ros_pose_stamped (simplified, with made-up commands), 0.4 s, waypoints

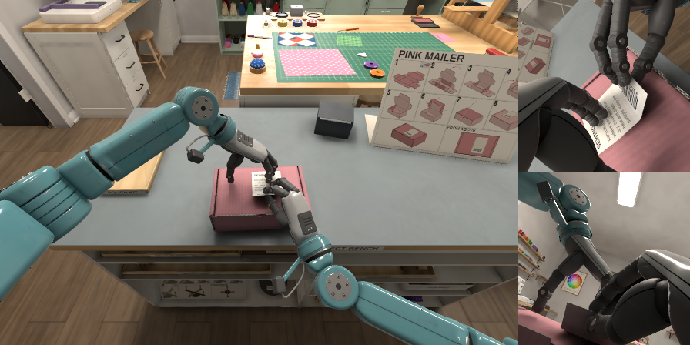R 471 -24 908, 75 51 -42, 50 -2 87, 3, tips 15 37 124, 21 55 125, 4 56 125. L 534 22 892, 0 5 -100, -8 100 5, 77, tips 15 0 125, 21 -92 126, 4 -92 125. Base. Head 0 48. Camera 157 0 1331, 67 0 -74, 0 -100 0
right_pose: {position: {x: 0.4712, y: -0.0236, z: 0.9078}, orientation: {x: 0.503, y: 0.676, z: 0.507, w: 0.180}}
right_gripper: {position: 0.0031}
right_thumb: {thumb_x: 0.0146, thumb_y: 0.0372, thumb_z: 0.1244}
right_index: {index_x: 0.0211, index_y: 0.0545, index_z: 0.1250}
right_middle: {middle_x: 0.0042, middle_y: 0.0561, middle_z: 0.1246}
left_pose: {position: {x: 0.5340, y: 0.0222, z: 0.8922}, orientation: {x: -0.041, y: 0.999, z: 0.024, w: 0.002}}
left_gripper: {position: 0.0772}
left_thumb: {thumb_x: 0.0153, thumb_y: -0.0002, thumb_z: 0.1245}
left_index: {index_x: 0.0212, index_y: -0.0925, index_z: 0.1261}
left_middle: {middle_x: 0.0043, middle_y: -0.0922, middle_z: 0.1253}
base: {forward: 0.0000, left: 0.0000, turn_left: 0.000}
head: {pan: 0.000, tilt: 0.839}

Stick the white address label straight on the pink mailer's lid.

right_pose: {position: {x: 0.4727, y: -0.0245, z: 0.9102}, orientation: {x: 0.504, y: 0.676, z: 0.507, w: 0.179}}
right_gripper: {position: 0.0278}
right_thumb: {thumb_x: 0.0157, thumb_y: 0.0226, thumb_z: 0.1238}
right_index: {index_x: 0.0211, index_y: 0.0655, index_z: 0.1249}
right_middle: {middle_x: 0.0041, middle_y: 0.0661, middle_z: 0.1255}
left_pose: {position: {x: 0.5337, y: 0.0235, z: 0.8867}, orientation: {x: -0.034, y: 0.999, z: 0.035, w: 0.000}}
left_gripper: {position: 0.0798}
left_thumb: {thumb_x: 0.0154, thumb_y: 0.0000, thumb_z: 0.1245}
left_index: {index_x: 0.0212, index_y: -0.0945, index_z: 0.1259}
left_middle: {middle_x: 0.0034, middle_y: -0.0962, middle_z: 0.1253}
base: {forward: 0.0001, left: 0.0005, turn_left: 0.000}
